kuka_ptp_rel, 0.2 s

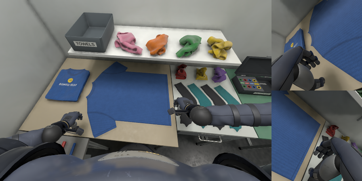R joints 77 63 -124 138 10 -70 104, 369 -222 204, 0 0 -100, 100 -4 0, 36, tips 15 21 124, 21 72 125, 4 72 125, -12 73 122, -27 75 109. L joints -48 75 -12 130 -11 -49 81, 282 366 128, -2 12 -99, -100 -5 1, 36, tips 15 -21 124, 21 -72 125, 4 -73 125, -12 -73 122, -27 -75 109. Torso joints 883. Base. Head 3 57. Camera 119 4 781, 54 3 -84, 5 -100 0

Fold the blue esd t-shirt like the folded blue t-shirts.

R: PTP_REL {A1 -0.05, A2 -0.04, A3 -0.02, A4 -0.03, A5 -0.07, A6 -0.01, A7 0.05}
R: GRIP(36.0)
L: PTP_REL {A1 2.02, A2 -8.00, A3 -1.98, A4 -0.83, A5 -0.41, A6 1.03, A7 -7.08}
L: GRIP(35.8)
